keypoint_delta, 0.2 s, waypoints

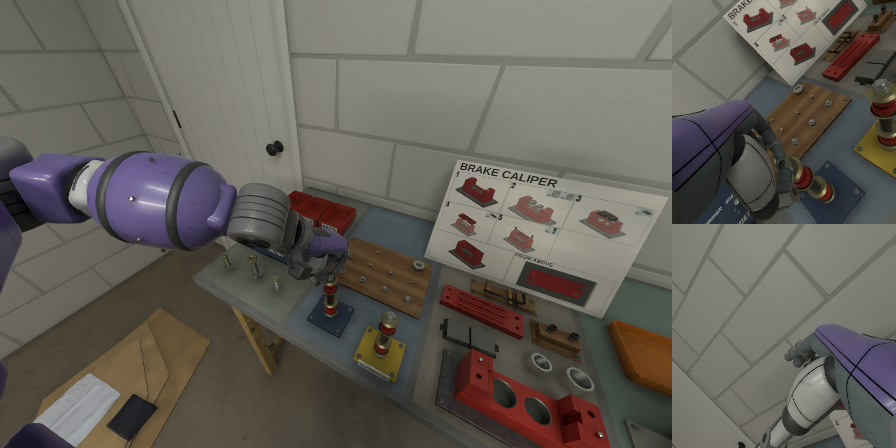R 345 54 215, -75 9 66, 63 -21 75, 96, tips 15 -12 123, 21 106 124, 4 106 125, -13 107 122. L -13 373 291, -1 100 -1, -74 -1 -68, 4, tips 19 -33 106, 19 -59 108, 7 -45 62, -10 -43 55. Base. Camera 522, 0 63 78, 100 0 0

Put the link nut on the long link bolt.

R500500500501500501501500501 L501501500499500515503500487t500494497i501508496m500500501r500501501 B500500500
